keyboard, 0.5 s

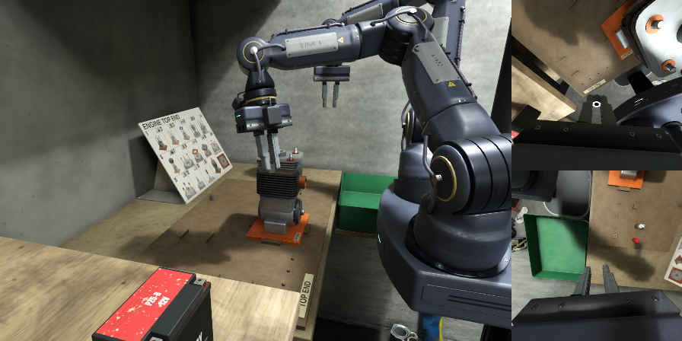R 244 131 1104, 0 100 0, -99 0 11, 21. L 29 202 660, 15 96 -26, 86 0 51, 13. Base. Camera 1242, 0 31 95, 100 1 0

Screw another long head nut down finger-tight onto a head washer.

L> d41 r36 w89 q11 x13
